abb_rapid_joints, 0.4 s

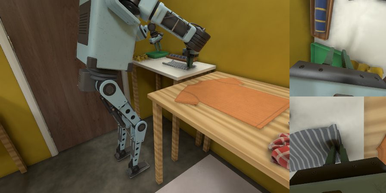R joints 68 29 -65 88 57 -91 51, 497 -167 818, 1 1 -100, -1 -100 -1, 14. L joints 50 29 -33 105 32 -99 -55, 526 231 894, 34 0 -94, -94 2 -34, 25. Torso joints 476. Base. Camera -351 -909 1127, 46 77 -44, 84 -54 -6
T_ROB_R: MoveAbsJ [68.0,29.1,-64.9,87.5,56.6,-91.0,50.9], vmax, fine, tool0;
T_ROB_R: g_MoveTo 14.2;
T_ROB_L: MoveAbsJ [50.3,29.2,-32.9,105.0,32.4,-99.0,-54.6], vmax, fine, tool0;
T_ROB_L: g_MoveTo 24.7;
Set_torso [475.7];
Set_base [0.0,0.0,0.0];

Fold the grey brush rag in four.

T_ROB_R: MoveAbsJ [68.2,29.9,-64.4,88.4,57.1,-91.7,50.8], vmax, fine, tool0;
T_ROB_R: g_MoveTo 24.2;
Set_base [0.2,0.1,0.0];
